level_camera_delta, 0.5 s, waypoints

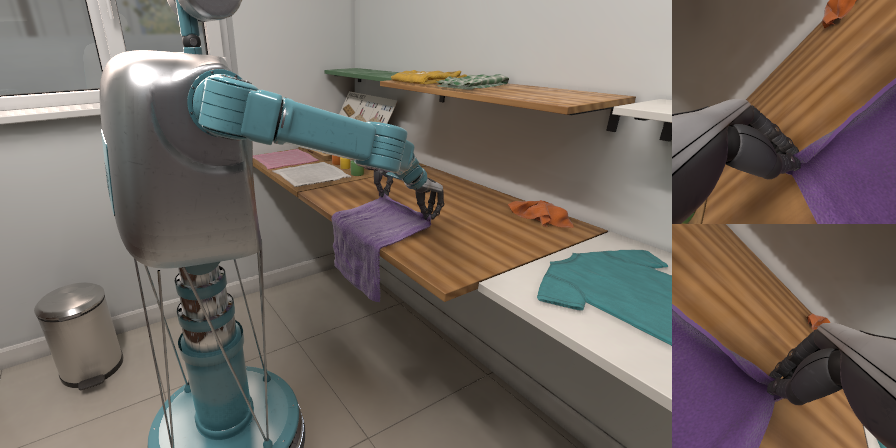R 269 500 1162, 9 99 5, 87 -10 49, 0, tips 16 37 125, 22 50 126, 4 49 124. L 155 500 1361, 9 99 5, -86 10 -49, 0, tips 16 -38 125, 22 -51 126, 6 -50 125. Base. Camera 1328, -1 41 91, 100 2 0

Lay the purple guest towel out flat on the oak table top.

R500500500t504539479i497475486m501489494 L500500500500500500501t505460478i496526485m499512493 B555500500
